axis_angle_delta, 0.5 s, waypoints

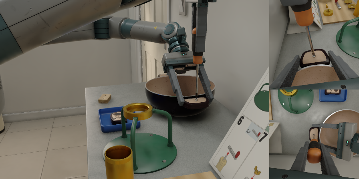R 693 -41 243, 0 0 -100, 13 99 0, 29. L 692 -35 86, 0 -77 -64, -100 -1 0, 81. Base. Camera 378 -755 383, 17 93 -32, 98 -19 -4

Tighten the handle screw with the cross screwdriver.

right position: 0.0 0.0 -0.7; rotation: -0.02 0.01 1.00 5.8; gripper: 0.0
left position: 0.0 0.0 0.0; gripper: 7.5
base: 0.0 0.0 0.0
